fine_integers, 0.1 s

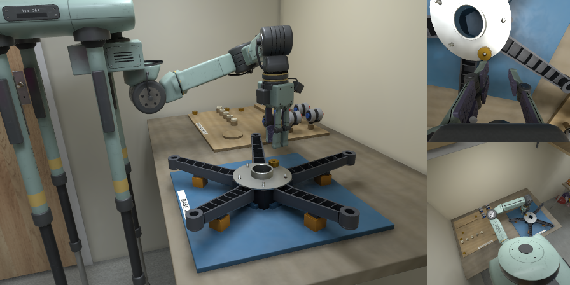R 526 -348 131, 0 0 -100, -21 98 0, 33. Base. Camera 181 -1066 419, 23 91 -35, 96 -26 -6
52628,-34837,13072,-3272,31199,-64,3293,0,0,0

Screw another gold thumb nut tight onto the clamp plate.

55517,-29922,13872,-3135,31287,11,3293,4,1,0
